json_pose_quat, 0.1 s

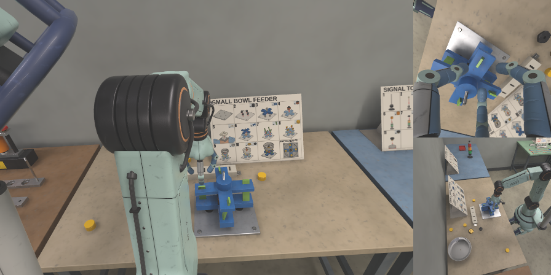R 354 -45 190, 3 0 -100, 100 4 3, 51, tips 0 -34 146, 29 17 146, -29 17 146. Base. Camera -250 -73 718, 84 0 -54, -3 -100 -5
{"arm": {"position": [0.354, -0.045, 0.190], "rotation": [0.009, 0.691, 0.723, 0.010], "gripper": 0.051, "thumb": [0.000, -0.034, 0.146], "index": [0.029, 0.017, 0.146], "middle": [-0.029, 0.017, 0.146]}, "base": [0.000, 0.000, 0.000]}

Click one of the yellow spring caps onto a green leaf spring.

{"arm": {"position": [0.354, -0.045, 0.192], "rotation": [0.002, 0.691, 0.722, 0.006], "gripper": 0.052, "index": [0.030, 0.017, 0.146]}}
